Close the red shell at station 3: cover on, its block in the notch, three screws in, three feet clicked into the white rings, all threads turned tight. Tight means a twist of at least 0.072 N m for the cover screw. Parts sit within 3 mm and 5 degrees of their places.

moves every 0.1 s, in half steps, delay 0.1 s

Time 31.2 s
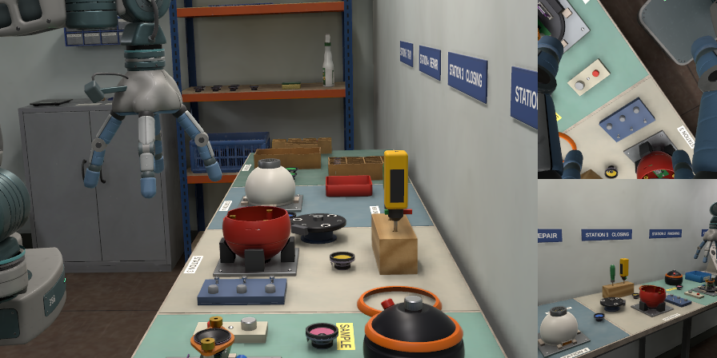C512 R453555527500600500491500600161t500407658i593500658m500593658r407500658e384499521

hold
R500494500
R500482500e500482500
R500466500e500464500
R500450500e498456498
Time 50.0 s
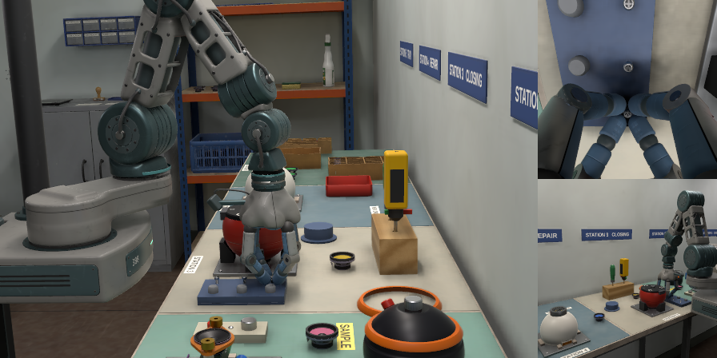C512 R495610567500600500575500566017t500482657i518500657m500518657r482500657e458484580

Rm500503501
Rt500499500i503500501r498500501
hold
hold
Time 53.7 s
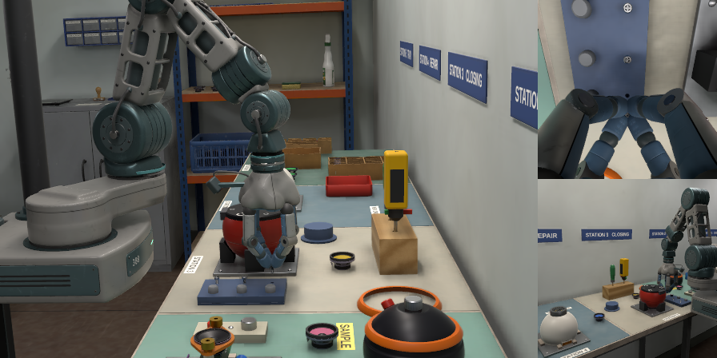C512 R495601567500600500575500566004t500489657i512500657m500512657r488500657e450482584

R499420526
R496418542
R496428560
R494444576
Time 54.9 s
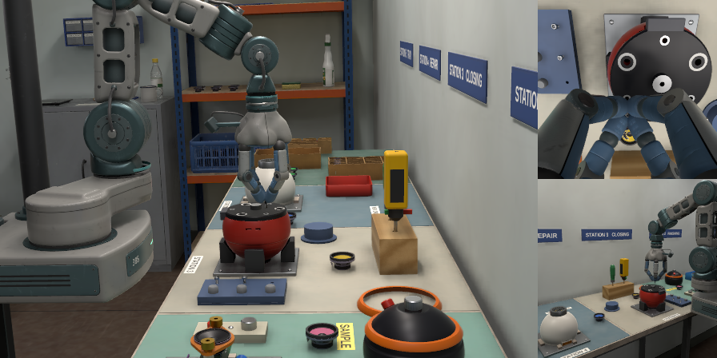C512 R493580597500600500575500566004t500489657i512500657m500512657r488500657e430480595

hold
R500500500
hold
R500502500
R500506500
R500510500
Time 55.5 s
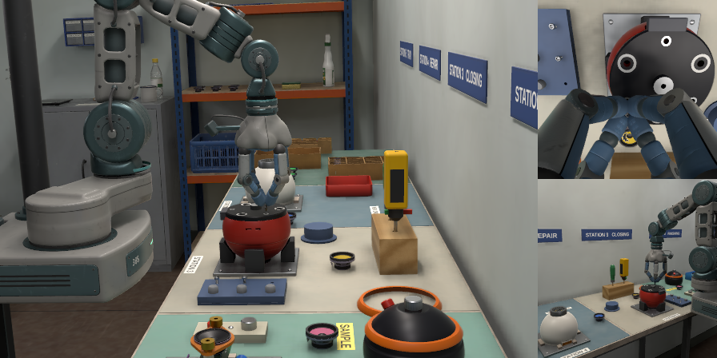C512 R493581597500600500575500566004t500489657i512500657m500512657r488500657e431480595

R500510500
R500510498
R500510498
R500510500
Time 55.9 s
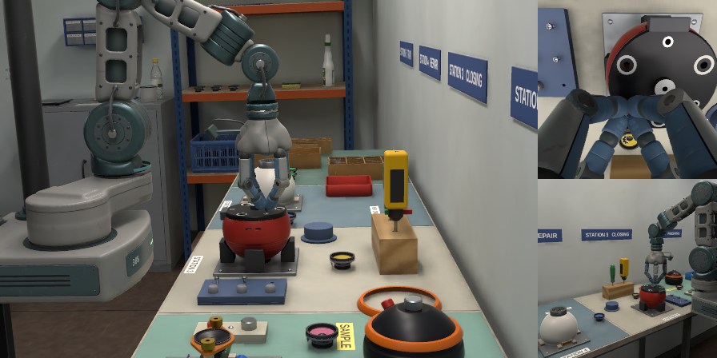C512 R493583597500600500575500566004t500489657i512500657m500512657r488500657e432480595

R498510500
R498506500
R500502500
hold
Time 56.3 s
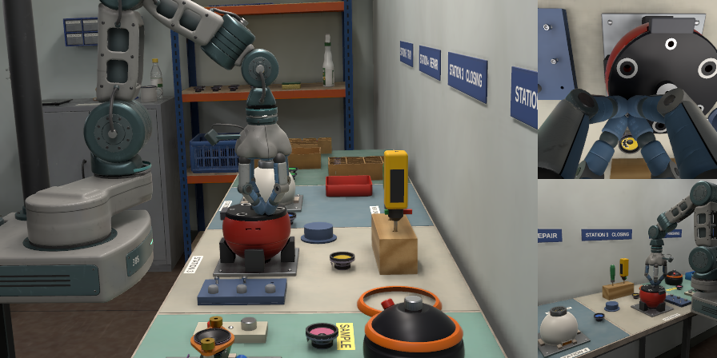C512 R493585597500600500575500566004t500489657i512500657m500512657r488500657e433480595

hold
Rt500503498i495500497m500495497r505500497
Rt500501499i499500499m500499499r501500499
Rt500498500i502500500m500501500r499500500
Rt500496500i504500500m500503500r497500500
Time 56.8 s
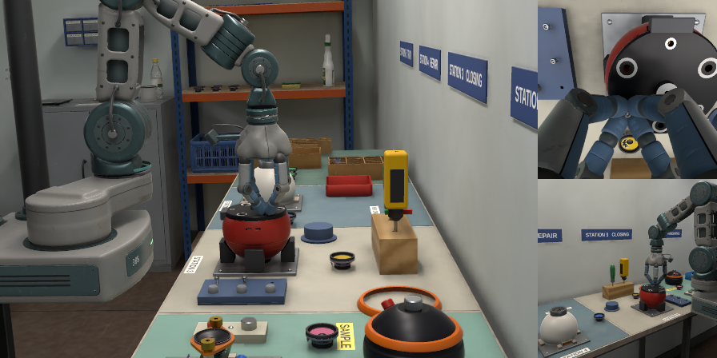C512 R493585597500600500575500566007t500488657i513500657m500513657r487500657e433480595

Rt500493500i506500500m500506500r494500500
Ri506500500m500506500r493500500
Rm500504500r496500500
hold
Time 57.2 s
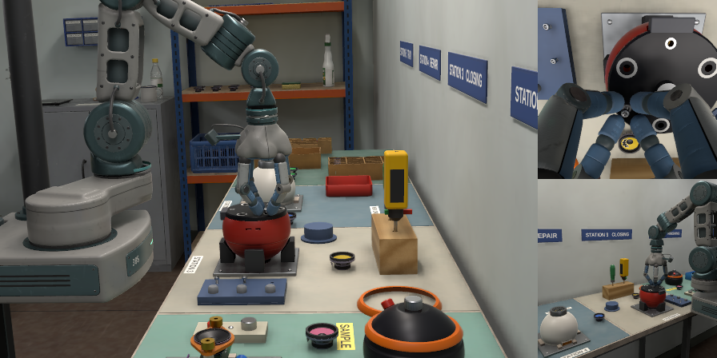C512 R493585597500600500575500566018t500481657i518500657m500519657r481500657e433480595

R500496500
R500482498m500500501
R497470490
R490466468
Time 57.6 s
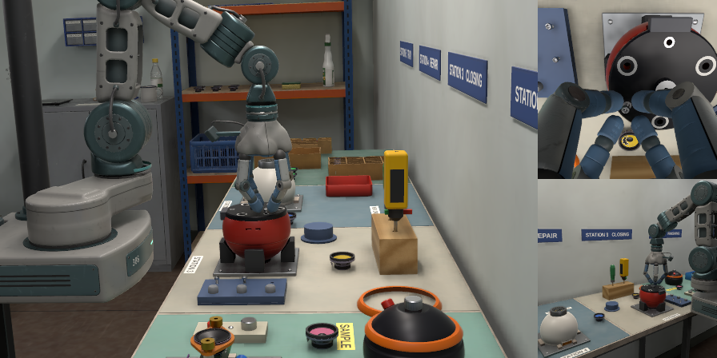C512 R493582596500600500575500566020t500481657i520500657m500520658r481500657e430480595

R481472447
R473486426
R473504416
R473530418e510498503
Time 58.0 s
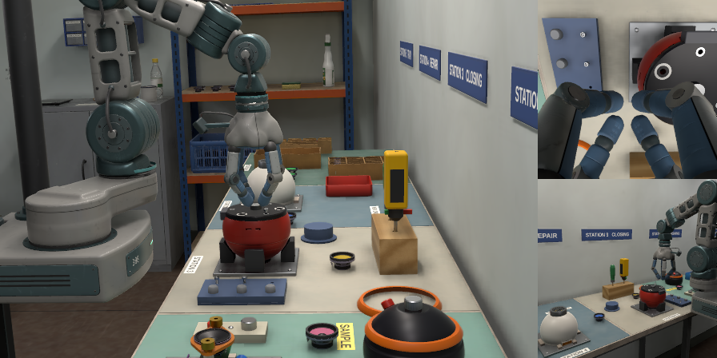C512 R488578584501600500575499566020t500481657i520500657m500519658r481500657e425480594

R477552428e531498498
R480566449e542502487
R488572466t500500501e547506480
R492572481
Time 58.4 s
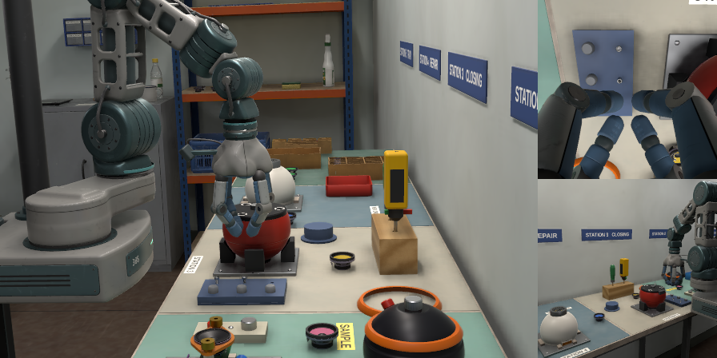C512 R483592569500600501575500566020t500481657i520500657m500519658r481500657e433480591

R497566490
R499556496
R500546500
R500538500
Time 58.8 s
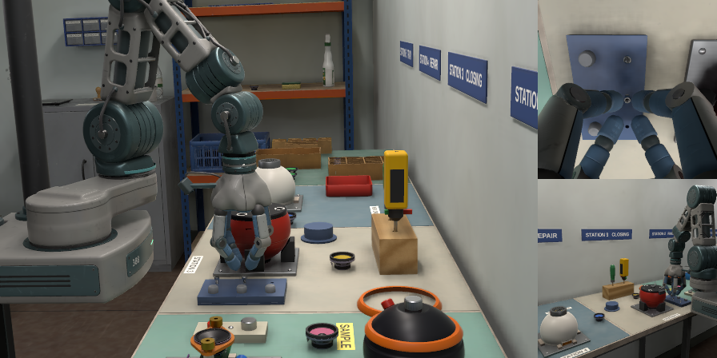C512 R483604568500600500575500567020t500481658i520500657m500519658r481500657e441482587

R500530500
R500520500
R500512500
hold
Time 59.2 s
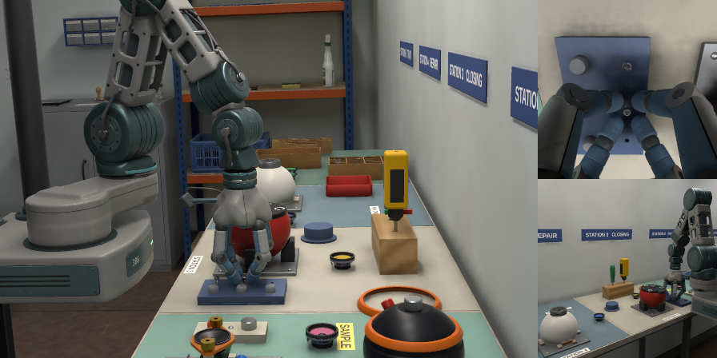C512 R483610568500600500575500566020t500481658i520500657m500519658r481500657e448483584

hold
Rt500506500i496500501m500494500r504500501
hold
Rt500506499i495500500r504500500
Rt500506500i494500500m500494500r506500500
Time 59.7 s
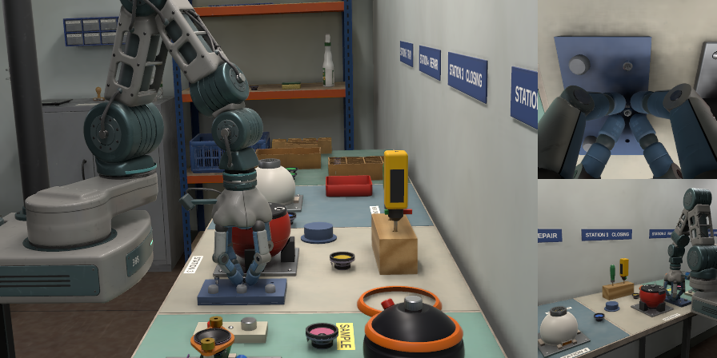C512 R483610568500600500575500566010t500486658i517500658m500515658r484500658e448483584

Rt500505500i494500500m500494500r506500500
R498502500t500499500i495500500m500499500r505500500
Rt500499499i499500499m500500499
Rt500506497i494500496m500493496r506500496
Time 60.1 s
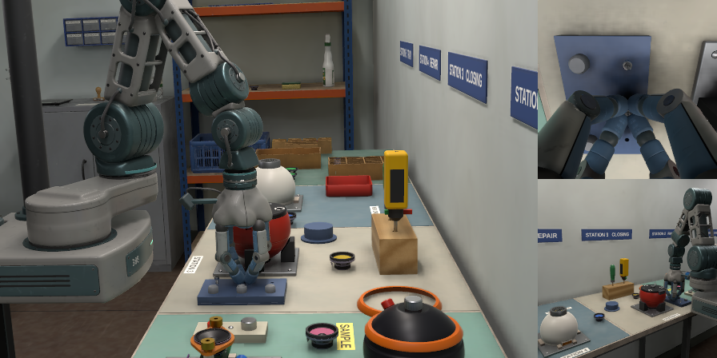C512 R483609568500600500575500566006t500488659i513500659m500513659r488500659e448483584

Rt500510496i489500494m500488494r510500494
Rm500487494r510500494
hold
R498496500
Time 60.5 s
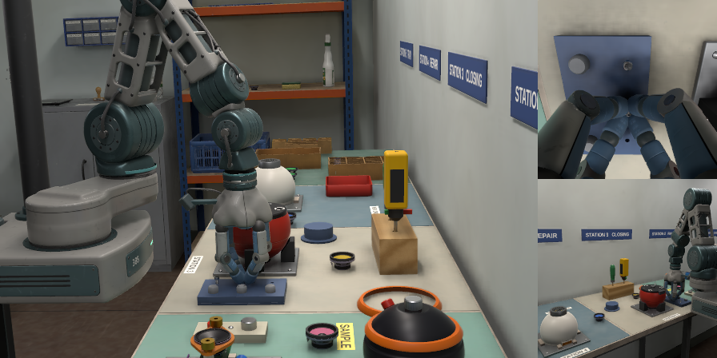C512 R483610568500600500575500566004t500490658i512500658m500513658r489500657e448483584

R498490500
R500488500r508500496
R500486500e483498510
R500478502e470500510
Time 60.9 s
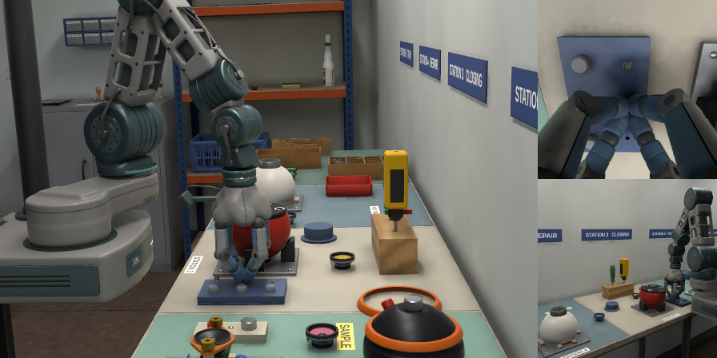C512 R483608568500600500575500566004t500490658i513500658m500513658r490500657e446483585

R500466502e464498515
R500452502e451494520
R503438506
R505424521
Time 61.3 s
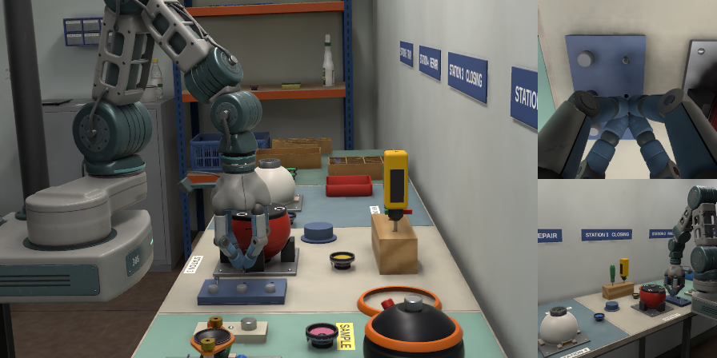C512 R483601568500600500575500566004t500490658i513500658m500513658r489500657e438482588

R509416536
R513418556
R515430573
R519448587i489501495r508501497
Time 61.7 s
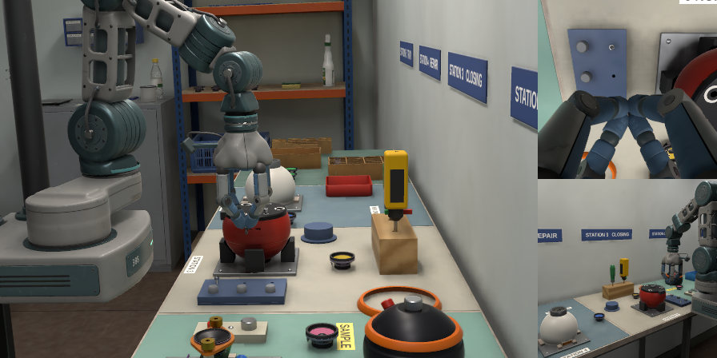C512 R485581578500600499575500566004t500490658i513500658m500513658r489500657e424480596

R521464598i489501495r507501497
R523480602i490501494r508501496
R523492600i490502495r508502496
R522504594i490502495r508502496
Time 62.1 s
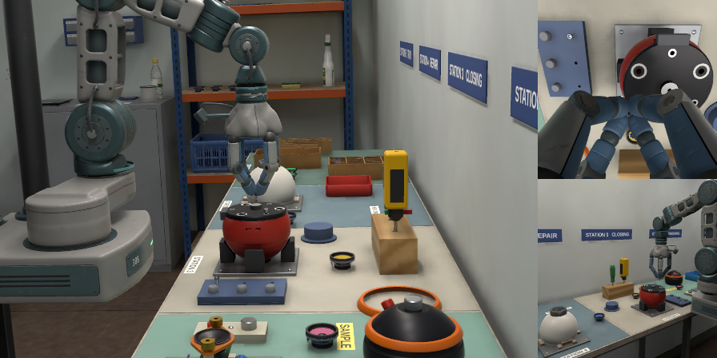C512 R489575596500600499575501566004t500490658i512500658m500513658r489500658e423480597

R519512583i490502495m501487493r508502496
R515520567i489502495m501487493r508502496
R510524548i489502495m501487493r508502496
R505526523i490502495m501487493r507502496
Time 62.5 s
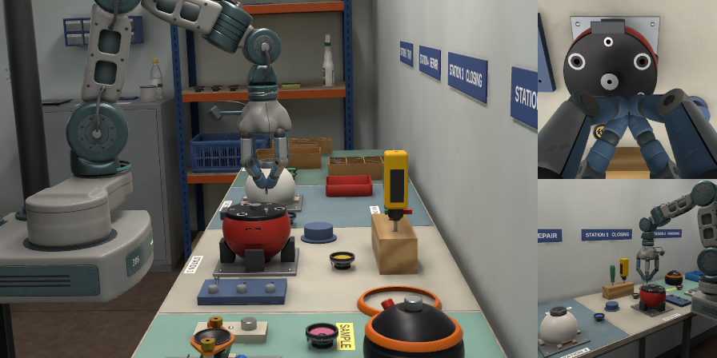C512 R494578615500600499575501566004t500490658i512500658m500513658r489500658e431482601

R501524506i490502494m501487493r507502496
Ri489502494m501487493r507502496
Ri490502495m501487493r507502496
Ri490502495r507502496
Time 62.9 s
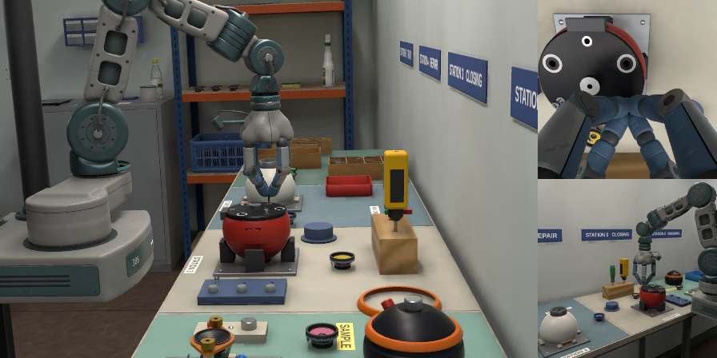C512 R494581617500600500575500566004t500490658i512500658m500513658r489500657e432482602

Ri490502495r507502497
R500502498i490502495m501487493r507502497
R500506498i490502495m501487493r507502497
R503508496i490502495r507502496
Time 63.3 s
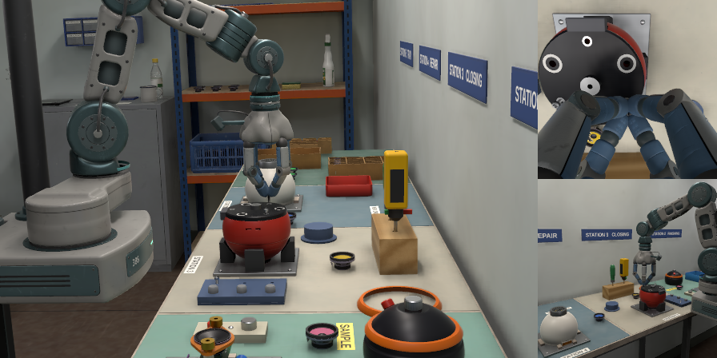C512 R494581617500600500575500566004t500490658i512500658m500513658r489500658e432482602

R502508498i490502495r507502496
R500510498i490502495r507502496
R498510500i490502495m501487493r507502497
R500508500i490503495m501487493r507502497
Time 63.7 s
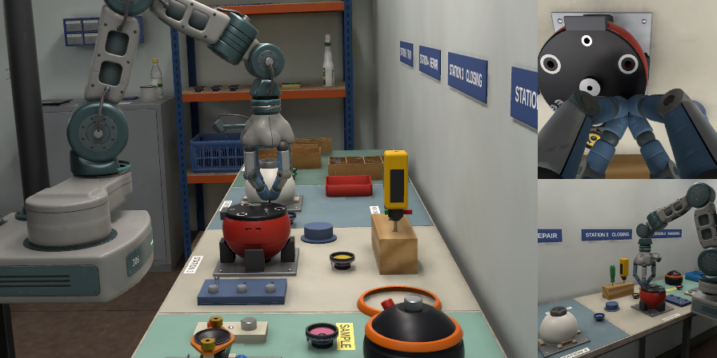C512 R494583617500600500575500566004t500490658i512500658m500512658r489500657e433483602

R500508500i490503495r507502497
R500508500i490503495m501486493r507502496
R500506500i490503495m501486493r507502496
Ri490503495m501486493r507502496
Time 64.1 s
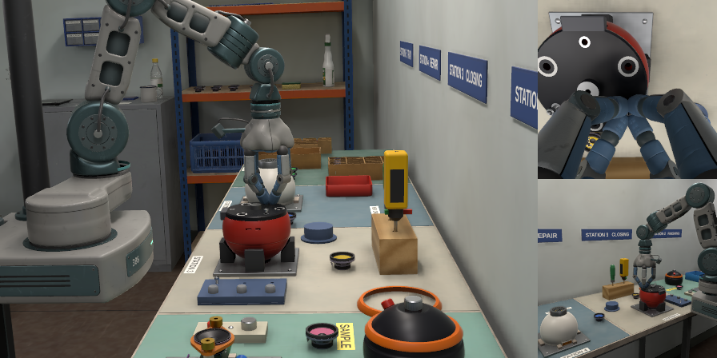C512 R494585617500600500575500566004t500490658i512500658m500512658r489500658e434483602

R500500500i490503495m501487493r507502497
Ri490503495m501487493r507502497
Ri490503495m501487493r507502497
Ri490503495m501487493r507502496
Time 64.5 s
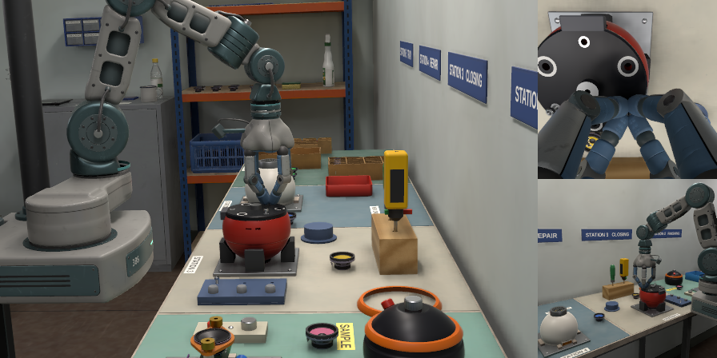C512 R494585617500600500575500566004t500490658i512500658m500512658r489500658e434483602

Ri490503495m501486493r507502496
Ri490503495m501486493r507502496
R498500500t500504498i493502497m500491496r504501498
Rt500501499i498500499m500498499r501500499
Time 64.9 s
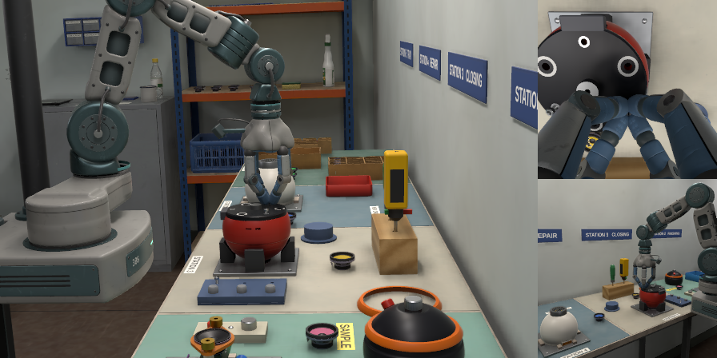C512 R494585617500600500575500566003t500490658i512500658m500512658r489500657e434483602

Rt500498500i502500500m500502500r498500500
Rt500497500i504500500m500504500r497500500
Rt500493500i506500500m500506500r494500500
Rt500492500i508500499m500507499r493500500
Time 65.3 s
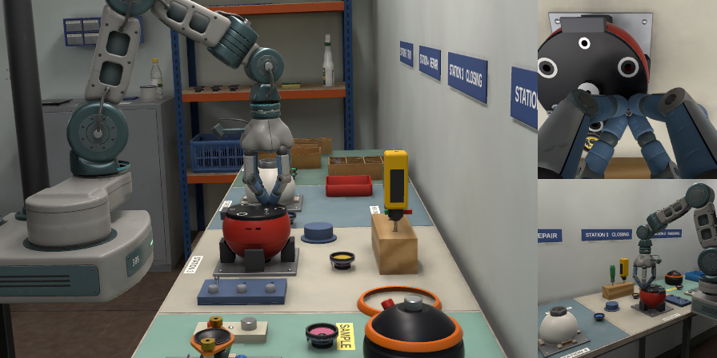C512 R494585617500600500575500566009t500487658i515500658m500515658r487500658e434483602

Rt500494500i508500499m500504499
Ri503500500
R500496498i499500500
R500482498
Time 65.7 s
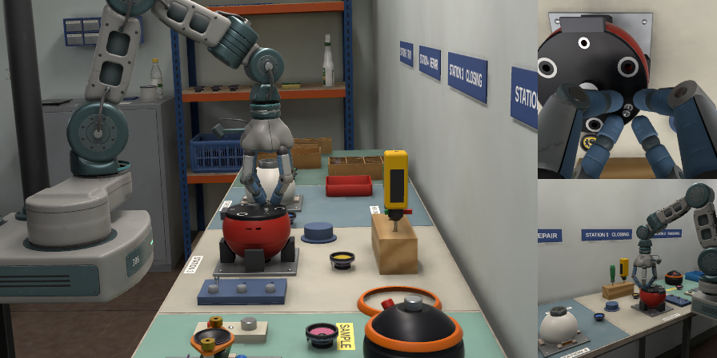C512 R494585617500600500575500566021t500480658i522500657m500520658r480500658e434483602

R495468491i498500500
R486462472
R477464448
R467472429
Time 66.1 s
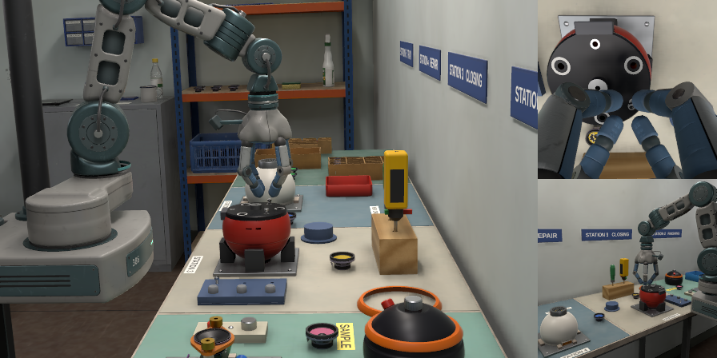C512 R492579613500600500575500566021t500480658i520500657m500520657r480500658e427481599

R461480416
R455490409
R455500409
R457512410
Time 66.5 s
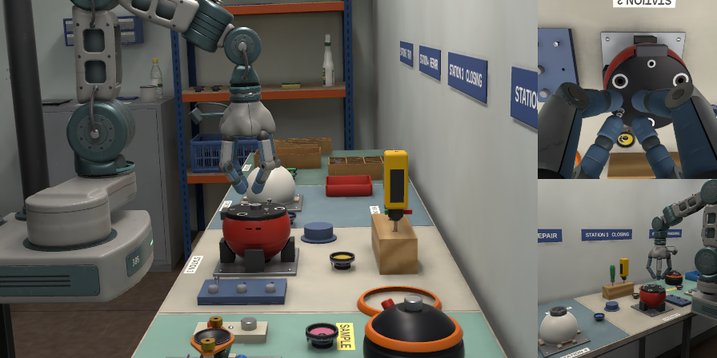C512 R483575595501600500575499566021t500480658i520500657m500520657r480500658e416480597

R459526412
R460544418
R465558429e524498489
R473568446e534498474
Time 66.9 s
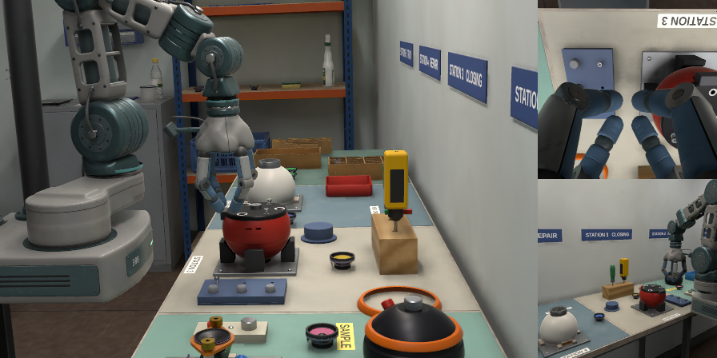C512 R475581578500600501575499566021t500480658i520500657m500520657r480500658e415480598

R479574461e540506469
R491572477e542510471
R496566487e540512473
R497556494
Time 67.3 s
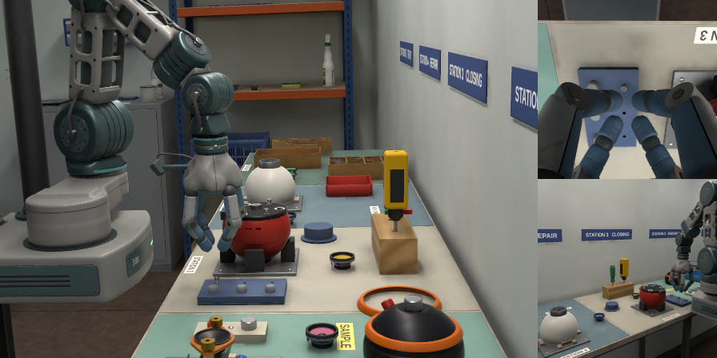C512 R471596569500600501575500566021t500480658i520500657m500520657r480500658e424481592

R498548498
R500538500
R500530500
R500522500
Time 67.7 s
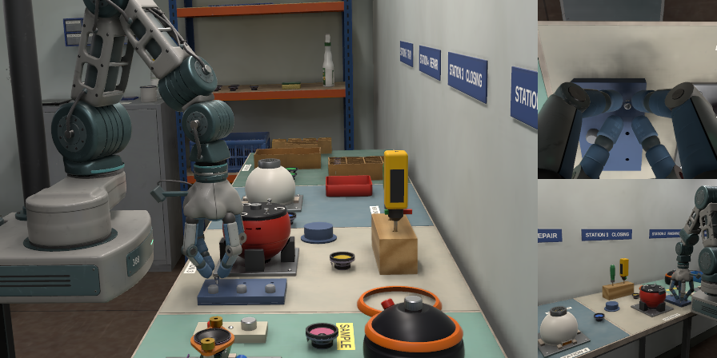C512 R470607569500600500575500566021t500480658i520500657m500520657r480500658e432484588

R500512500
R500504500
hold
hold
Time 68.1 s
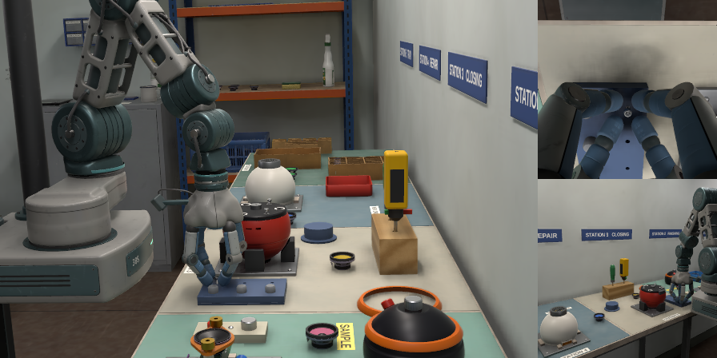C512 R470610568500600500575500566021t500480658i520500657m500520657r480500658e434485587

Rt500505500i495500500m500495500r505500500
hold
R500502500t500505500i495500500m500495500r505500500
Rt500505500i495500500m500495500r505500500
Rt500505500i495500500m500495500r505500500
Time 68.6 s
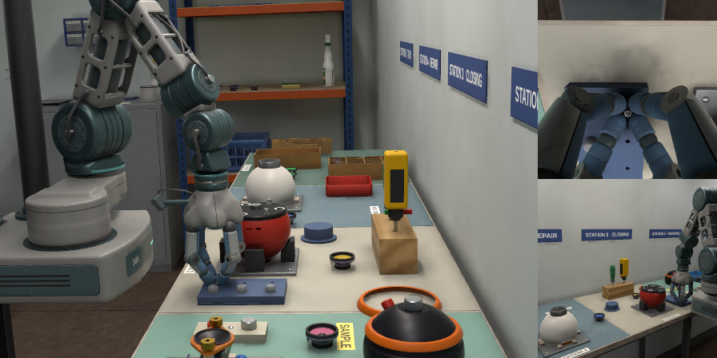C512 R470610568500600500575500566011t500485658i515500658m500515658r485500658e434485587

Rt500505500i495500500m500495500r505500500
Rt500502499i498500499m500498499r502500499
Rt500504497i493500496m500493496r507500496
Rt500506496i490500494m500490494r510500494
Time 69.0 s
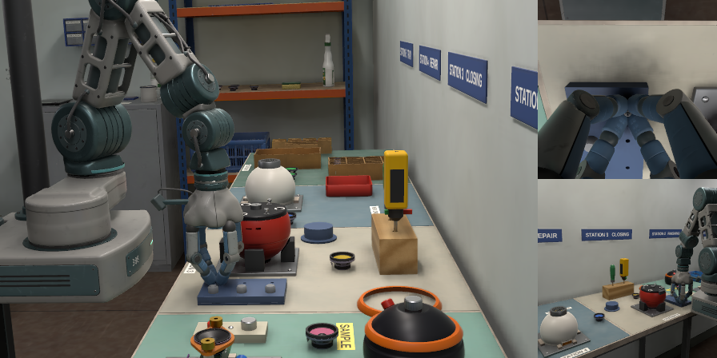C512 R470610568500600500575500566006t500488658i513500658m500513658r487500658e434484587

hold
R500500500
R500494500
R500490500
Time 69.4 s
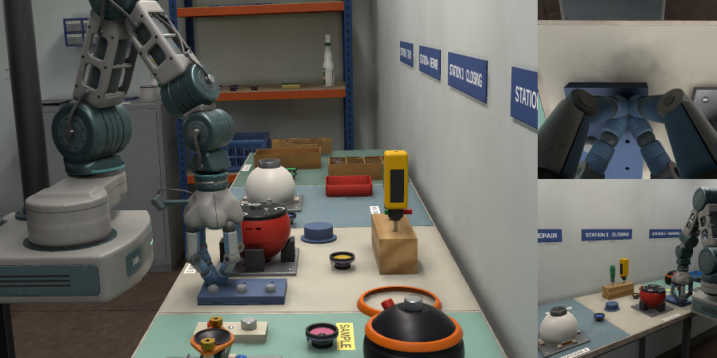C512 R470610569500600500575500566004t500489657i512500657m500512657r489500657e434485587

R500488500
R500484500
R500476500
R500466500
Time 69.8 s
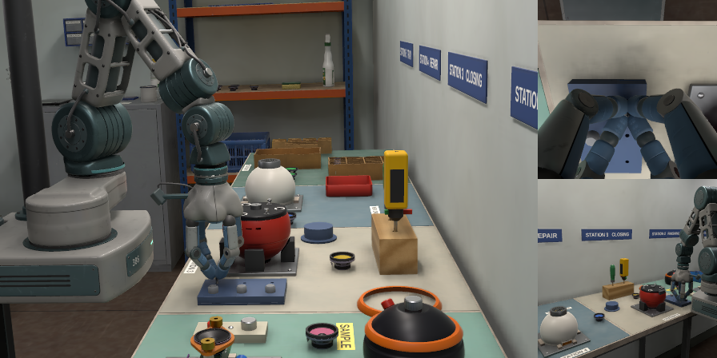C512 R470605569500600500575500566004t500489657i512500657m500512657r489500657e431483588

R500450502
R501436510
R503422523
R507414539
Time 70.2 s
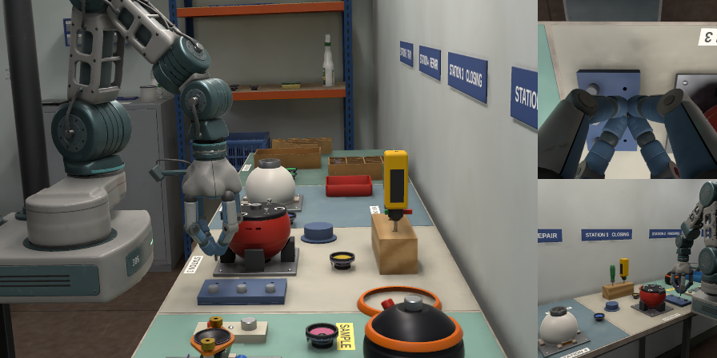C512 R470592571500600500575500566004t500489657i512500657m500512657r489500657e420480594

R509418558
R510430576
R512448590
R513466599
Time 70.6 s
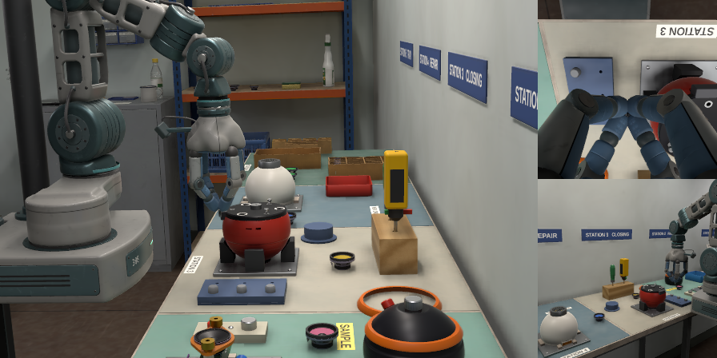C512 R473577587500600499575500566004t500489657i512500657m500512657r489500657e409480598

R513486597
R513502586
R511518568
R506528547
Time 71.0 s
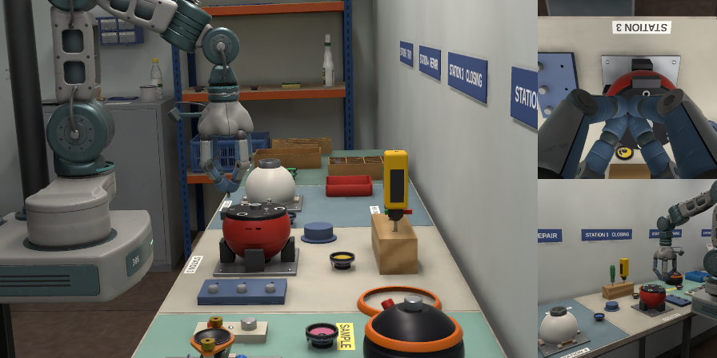C512 R475576605500600499575501566004t500489657i512500657m500512657r489500657e411480598

R503530525
R501524508
R500512500
hold
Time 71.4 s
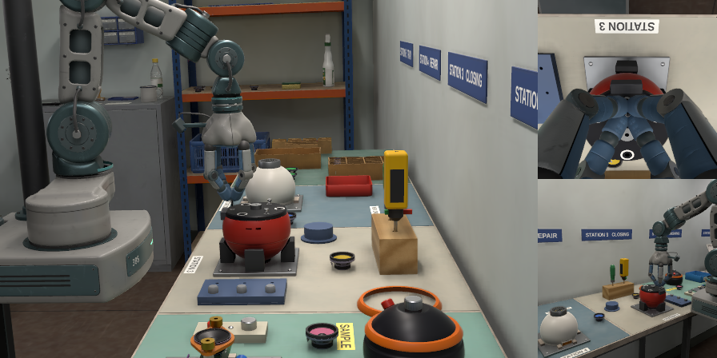C512 R476581608500600500575500566004t500489657i512500657m500512657r489500657e414480599

R500500498
hold
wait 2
R500502500
R502508500
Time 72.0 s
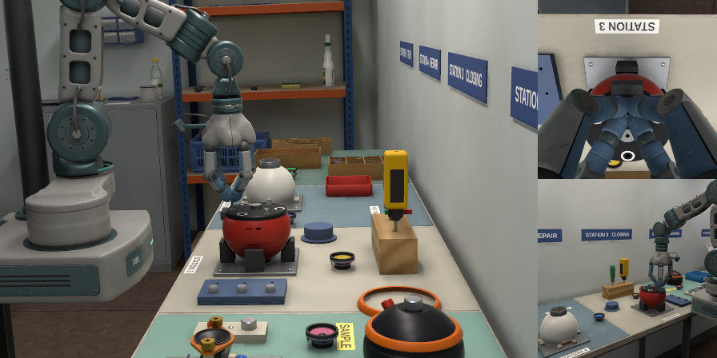C512 R476581608500600500575500566004t500489657i512500657m500512657r489500657e414480599

R502510500
R500510498
R498510498
R500510500
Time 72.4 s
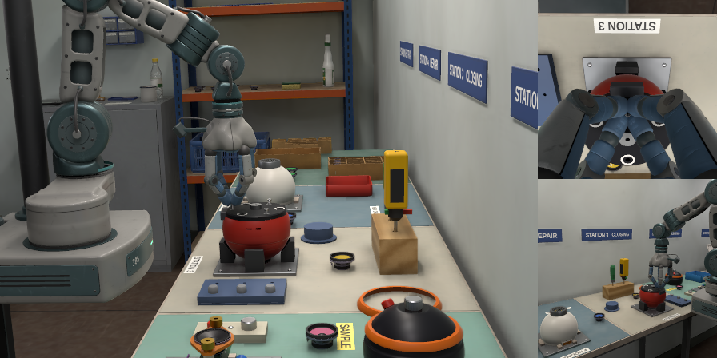C512 R476584608500600500575500566004t500489657i512500657m500512657r489500657e415480599

R500508500
R500508500
R498506500
hold
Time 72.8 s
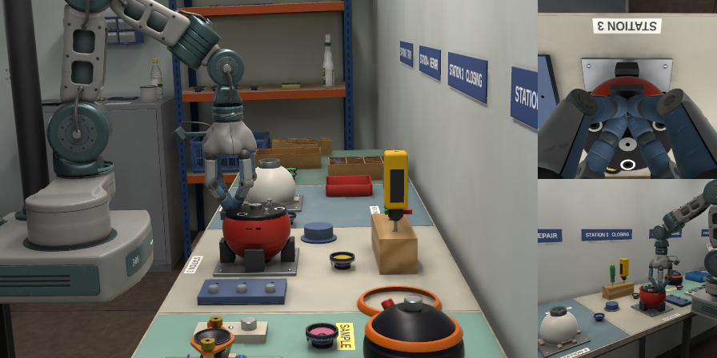C512 R476585608500600500575500566004t500489657i512500657m500512657r489500657e416480599

hold
R500502500
R500502498
hold
hold
